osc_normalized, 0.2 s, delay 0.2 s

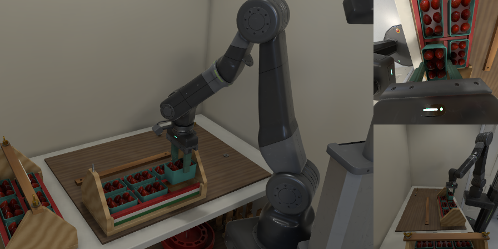R 366 214 137, 0 0 -100, 95 30 0, 55. Base. Camera -676 552 834, 85 -29 -45, -29 -95 5

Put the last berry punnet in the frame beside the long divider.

[0.002, 0.006, -0.140, 0.000, 0.000, 0.000, 0.09, 0.000, 0.000, 0.000]
